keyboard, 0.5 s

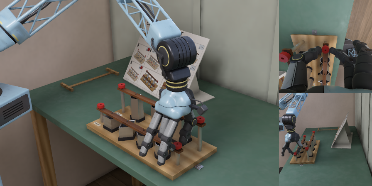R 83 619 963, 0 100 0, -75 0 -66, 23, tips 0 -24 175, 30 94 176, 0 22 178, -30 108 170. Base. Camera 719, -2 43 90, 100 5 0

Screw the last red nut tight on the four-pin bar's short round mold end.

> r2 z8 thumb 0 -5 1 middle 0 4 0
